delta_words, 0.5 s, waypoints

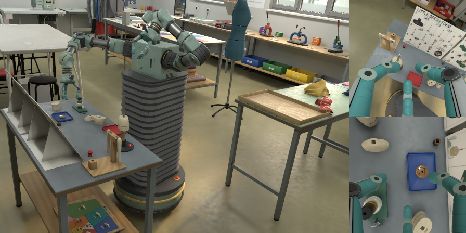R -619 764 2033, 15 91 -40, -99 11 -12, 82, tips 0 -49 147, 43 24 146, -42 24 147. L -160 382 1716, -47 76 -45, -87 -49 7, 32, tips 0 24 146, 21 -12 146, -21 -12 146. Base. Camera 882, 3 38 92, 100 -8 0

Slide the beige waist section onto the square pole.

R right 1 up 1 near 1 tipaway 0 open 1t500500500i501501500m499501500 L tipaway 0 open 1t500501500i500501500m501500500 B488376535
